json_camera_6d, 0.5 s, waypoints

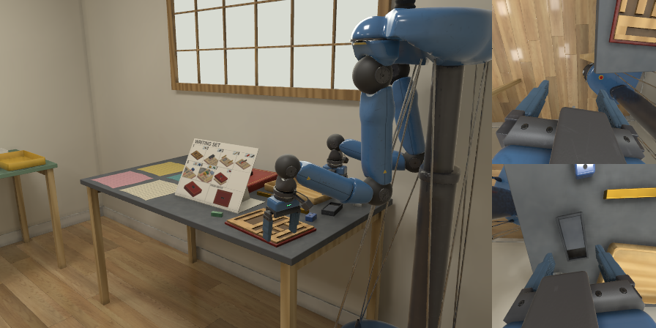R 382 127 1809, 2 97 24, -86 -11 50, 80. L 107 214 1308, -7 93 37, 82 -16 55, 94. Base. Camera 654, -2 -97 -25
{"right": {"position": [0.382, 0.127, 1.809], "rotation": [-0.509, 0.219, -0.833, -0.861, -0.110, 0.497], "gripper": 0.080}, "left": {"position": [0.107, 0.214, 1.308], "rotation": [-0.567, -0.343, 0.749, 0.821, -0.160, 0.548], "gripper": 0.094}, "base": [0.000, 0.000, 0.000]}

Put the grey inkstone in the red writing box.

{"right": {"position": [0.377, 0.187, 1.816], "rotation": [-0.509, 0.216, -0.833, -0.861, -0.110, 0.497], "gripper": 0.080}, "left": {"position": [0.107, 0.214, 1.308], "rotation": [-0.567, -0.343, 0.749, 0.821, -0.160, 0.548], "gripper": 0.094}, "base": [0.000, 0.000, 0.000]}
